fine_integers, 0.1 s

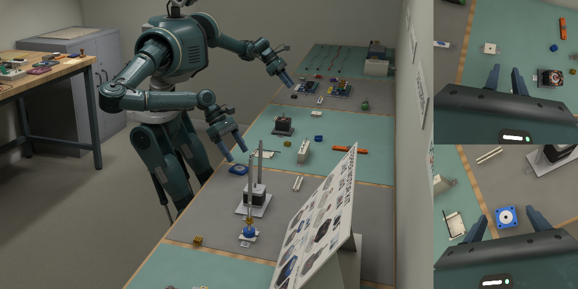R 416 -407 69, 60 -15 -79, -24 -97 1, 84. L 472 198 149, 67 -6 -74, -10 -100 0, 26. Base. Camera 820 -1769 714, -30 87 -40, 94 33 0
41595,-40671,6931,28720,-3501,9884,8358,47243,19821,14852,28954,-1416,11200,2613,0,0,0

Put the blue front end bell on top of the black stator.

41555,-40587,6489,28663,-3516,9843,8358,47260,19829,14843,28952,-1415,11202,2614,3,-1,0
